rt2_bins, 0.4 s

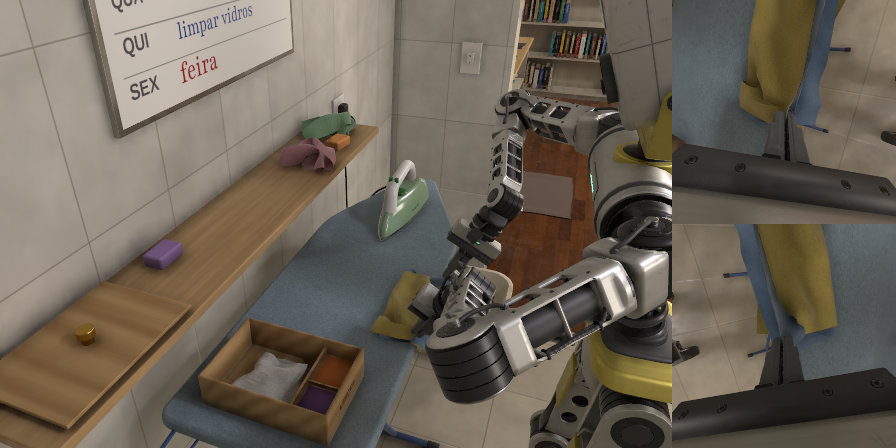R 348 -124 915, 47 21 -86, 88 -6 47, 2. L 373 88 916, 46 -34 -82, -86 5 -50, 2. Base. Camera 236 941 1653, 30 -81 -50, -94 -33 -2

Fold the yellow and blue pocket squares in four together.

0 127 128 126 128 129 128 248 126 128 126 128 128 128 247 128 128 128
